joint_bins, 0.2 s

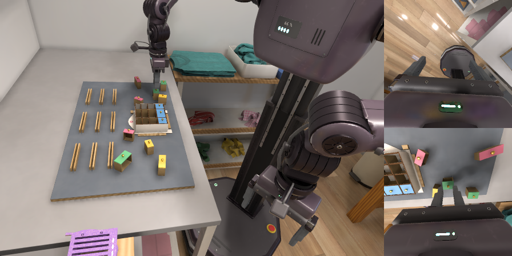R joints 79 120 -115 123 -57 -13 -57, 181 -468 87, 0 1 -100, -57 -82 -1, 24. L joints 82 46 -103 110 -75 -11 153, 407 176 111, 0 0 -100, 0 -100 0, 110. Torso joints 805. Base. Camera 771 192 564, -63 -47 -62, -67 73 14

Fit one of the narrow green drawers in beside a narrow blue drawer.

127 122 120 124 137 124 129 55 128 128 128 128 128 128 128 255 128 128 128 128
